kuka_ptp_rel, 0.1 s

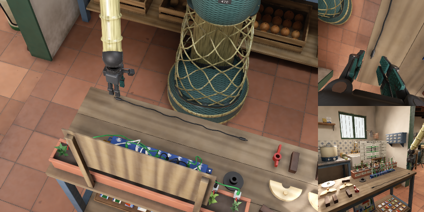R joints 141 24 -7 114 -35 -27 109, 642 -425 887, 0 -3 -100, 99 -13 0, 44. Torso joints 642. Base. Camera 1556 -58 2308, -51 -10 -85, -18 98 0

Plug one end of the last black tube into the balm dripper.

PTP_REL {A1 -0.43, A2 0.01, A3 0.03, A4 -0.18, A5 -0.03, A6 0.23, A7 0.01}
